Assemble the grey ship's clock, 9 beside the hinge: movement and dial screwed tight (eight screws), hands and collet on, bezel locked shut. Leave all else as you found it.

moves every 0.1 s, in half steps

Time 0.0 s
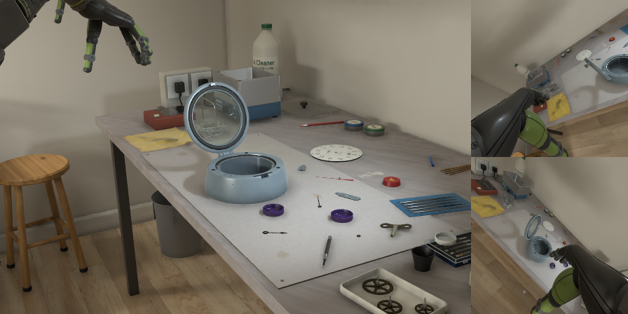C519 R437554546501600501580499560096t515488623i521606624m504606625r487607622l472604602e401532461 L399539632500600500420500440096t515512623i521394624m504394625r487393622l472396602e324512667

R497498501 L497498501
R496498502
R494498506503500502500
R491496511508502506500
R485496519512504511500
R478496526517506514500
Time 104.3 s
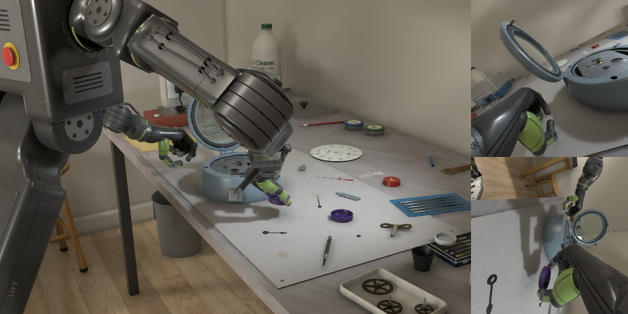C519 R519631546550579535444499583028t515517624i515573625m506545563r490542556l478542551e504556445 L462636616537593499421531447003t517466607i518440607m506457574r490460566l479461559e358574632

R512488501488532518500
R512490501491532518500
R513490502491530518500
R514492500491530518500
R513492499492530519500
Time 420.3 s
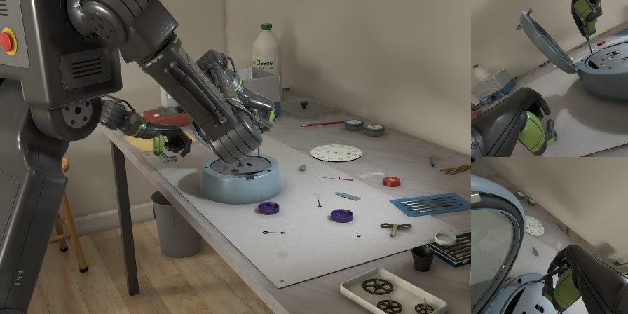C519 R512612599509600502595491530000t518536606i519554608m507545562r490543555l478542550e497587517 L458636625537593499421531447003t517466607i518440607m506457574r490460566l479461559e353568631

R499490502499456497500t502510494i502490493
R500492500500416500500t501506497i501493496
R501494496500396500500
R501496496502392501500t501507496i501492495e569442421
R498498499502394501500t501509496
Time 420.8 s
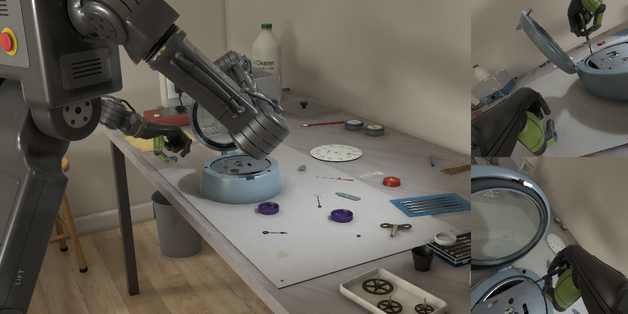C519 R511611600507600506551491586000t518536606i519554608m507545562r490543555l478542550e510578501 L458636624537593499421531447003t517466607i518440607m506457574r490460566l479461559e353568631

R500496500502400501500t501511494i502490493
R500496500502408501500t501512494i502489493
R502494501502416501500t502512493i502488492
R500494500501420503500
R499494502501418503500
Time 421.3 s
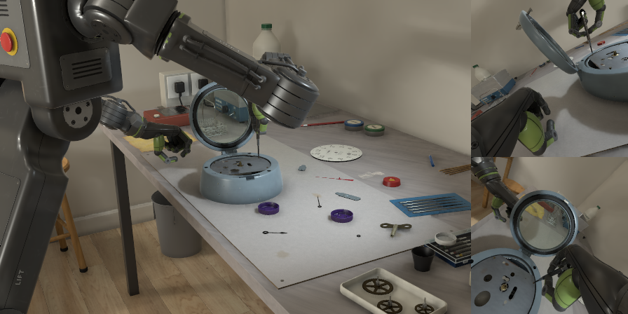C519 R511611600500600508470492595000t518536606i519554608m507545562r490543555l478542550e521564498 L458636625537593499421531447003t517466607i518440607m506457574r490460566l479461559e353568631

R499496502502418501500
R496496502502412501500
R494496501502402501500
R494496501502392501500
R496498499502392501500e473460631
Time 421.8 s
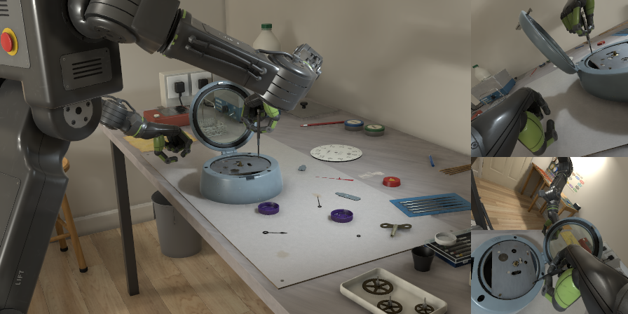C519 R511611600492600505408491538000t518536606i519554608m507545562r490543555l478542550e518561521 L458636625537593499421531447003t517466607i518440607m506457574r490460566l479461559e353568631

R494496498500392500500
R497496498499392497500
R498496496498416499500
R498496496498460499500
R499498494t501510495i502490494
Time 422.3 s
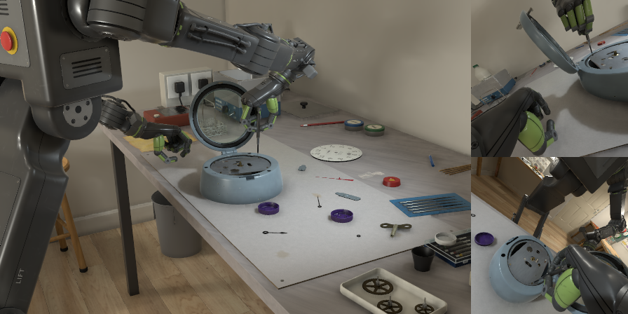C519 R510611600490599498408490462000t518536606i519554608m507545562r490543555l478542550e507551548 L458636625537593499421531447003t517466607i518440607m506457574r490460566l479461559e353568631

Rt501509495i502491494
Rt500505498i501494497
hold
hold
Ri501494496
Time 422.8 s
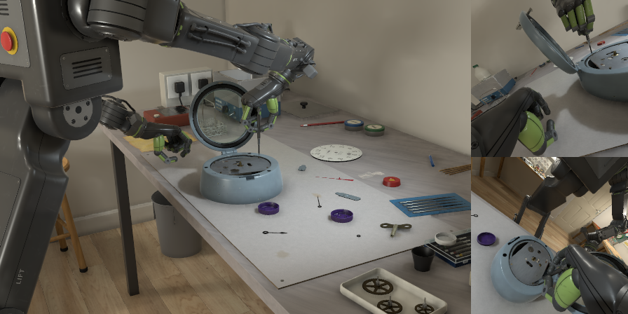C519 R510611600491600498408490462000t518536607i519554608m507545562r490543555l478542550e507551548 L458636625537593499421531447003t517466607i518440607m506457574r490460566l479461559e353568631

hold
hold
hold
hold
R498500496500496500500
R499502494500492500500
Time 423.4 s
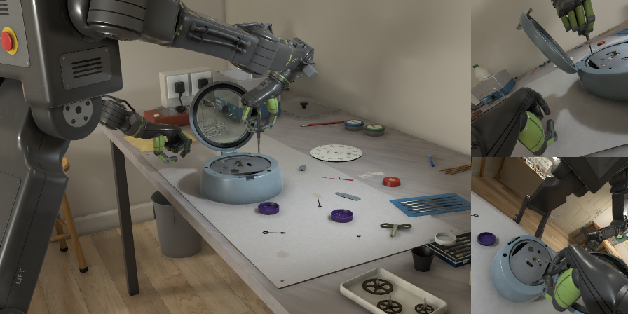C519 R510611600491600498408490461000t518536607i519554608m507545562r490543555l478542550e507551548 L458636625537593499421531447003t517466607i518440607m506457574r490460566l479461559e353568631

hold
hold
R498498496
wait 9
R499498497
hold
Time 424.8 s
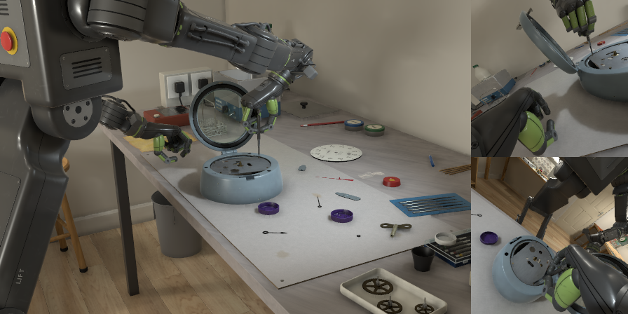C519 R510612600491600497409490459000t518536607i519554608m507545562r490543555l478542550e506551549 L458636625537593499421531447003t517466607i518440607m506457574r490460566l479461559e353568631

hold
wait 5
R498500496500502500500
R498500496500508500500
R498500496500520500500
R499502497500544500500
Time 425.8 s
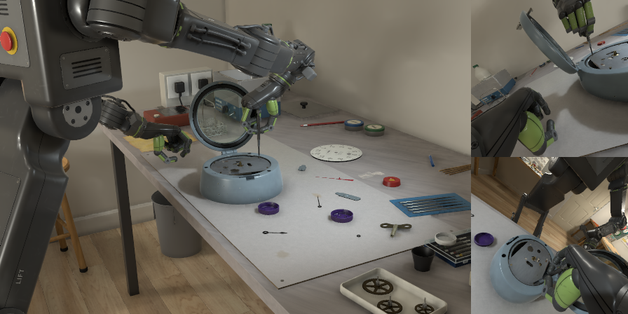C519 R510612600491600498405491470000t518536607i519554608m507545562r490543555l478542550e508552547 L458636625537593499421531447003t517466607i518440607m506457574r490460566l479461559e353568631

R499502497500566500500t502507497e545526422
R501502496500582500500t502508496i501493496
R501502496502592501500t501509495i501492495
R502502497502596501500t502510495i502491495e534528381
R502502497500598500500t502512494i502490494
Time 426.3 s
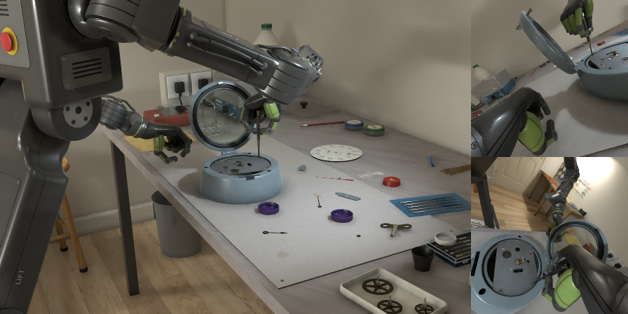C519 R511612600493600505412491547000t518536606i522554608m507545562r490543555l478542550e519560520 L458636625537593499421531447003t517466607i518440607m506457574r490460566l479461559e353568631

R501502496500596500500t502513493i501488493
R499502497501594498500
R499502497500590500500
R497502498502586501500e486530445
R497502498503584499500e461566462
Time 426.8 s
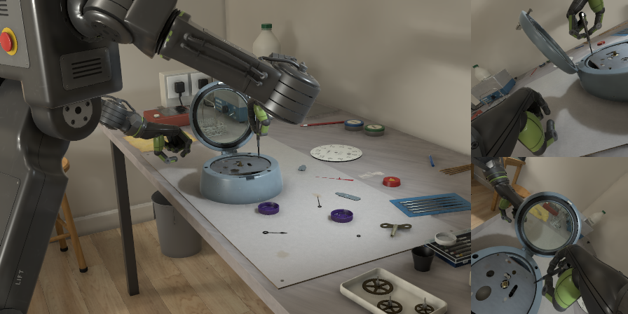C519 R511612600499600509477491597000t518537606i520554608m507545562r490543555l478542550e521563499 L458636625537593499421531447003t517466607i518440607m506457574r490460566l479461559e353568631

R497502498501584498500e453572481
R498502499500588500500
R500502500500592500500
R501502498499596497500
R499502497499598497500
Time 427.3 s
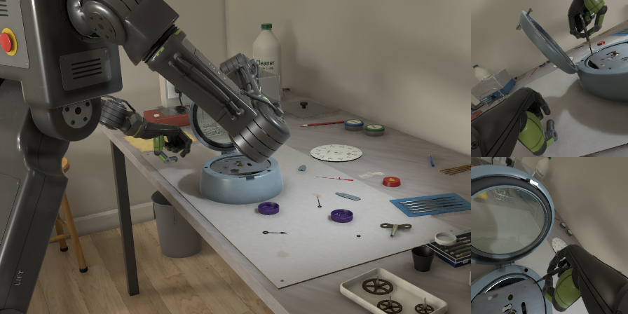C519 R512612600506600507557491581000t518537606i520554608m507545562r490543555l478542550e508580500 L458636625537593499421531447003t517466607i518440607m506457574r490460566l479461559e353568631

R498502499499598497500
R498502499498596499500
R497502498498582499500
R497502498497546498500
hold
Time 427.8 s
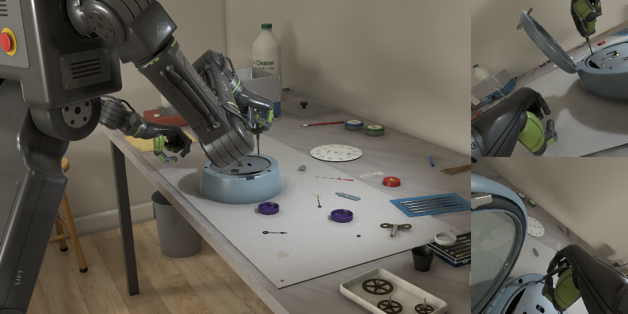C519 R511612600510600502595490530000t518537606i520554608m507545562r490543555l478542550e493589517 L458636625537593499421531447003t517466607i518440607m506457574r490460566l479461559e353568631

R501502496498502499500
hold
R499500497
R498494499
R498492499499484502500t503511494i502489492
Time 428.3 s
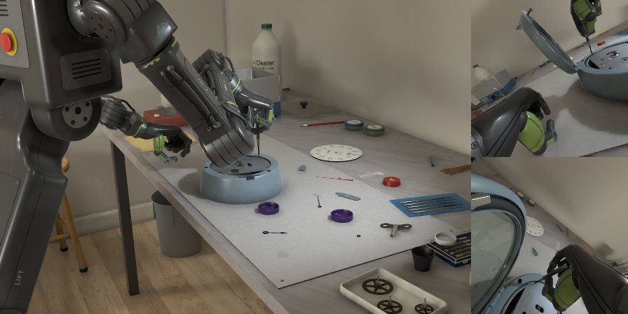C519 R511612599510600501594490531000t518536606i520554608m507545562r490543555l478542550e493589518 L458636625537593499421531447003t517466607i518440607m506457574r490460566l479461559e353568631

R501492498499442502500t502507496i501492495e543482450
R502494497500406500500t502505498i501494497e567468417
R501496496502394501500t501507497i501494496
R499496497501392503500t501508496i501492495
R498496499501394503500t501510495i502491494
